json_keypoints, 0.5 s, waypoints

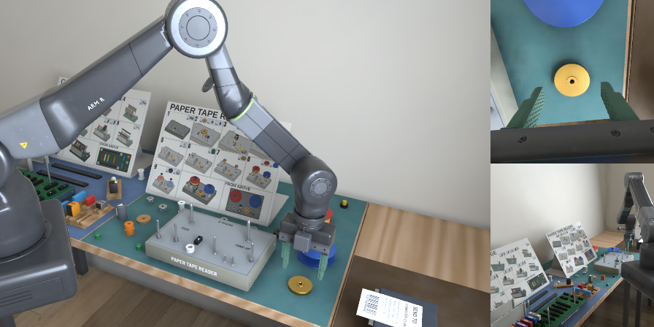R 626 -216 798, 0 0 -100, 61 -79 0, 72. Base. Camera 169 -768 1389, 43 79 -43, 89 -46 4
{"arm": {"points": [625.6, -215.5, 918.1, 597.6, -179.1, 798.1, 653.7, -252.1, 798.2]}, "base": [0.0, 0.0, 0.000]}

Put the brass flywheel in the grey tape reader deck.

{"arm": {"points": [623.8, -216.6, 882.5, 595.7, -180.2, 762.5, 652.0, -252.9, 762.4]}}
